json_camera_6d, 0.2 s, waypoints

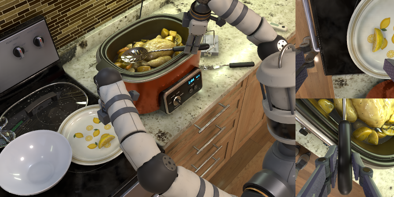R 149 -181 1148, -6 52 85, 7 -85 53, 23. L -87 113 1030, 6 69 72, -65 -52 55, 120. Camera 941, -5 -69 -72
{"right": {"position": [0.149, -0.181, 1.148], "rotation": [-0.996, -0.089, -0.020, 0.065, -0.847, 0.528], "gripper": 0.023}, "left": {"position": [-0.087, 0.113, 1.030], "rotation": [-0.755, 0.503, -0.421, -0.654, -0.523, 0.547], "gripper": 0.120}}

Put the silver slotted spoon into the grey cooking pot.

{"right": {"position": [0.148, -0.180, 1.149], "rotation": [-0.996, -0.090, -0.023, 0.064, -0.846, 0.529], "gripper": 0.000}, "left": {"position": [-0.088, 0.113, 1.030], "rotation": [-0.755, 0.504, -0.420, -0.654, -0.523, 0.547], "gripper": 0.120}}
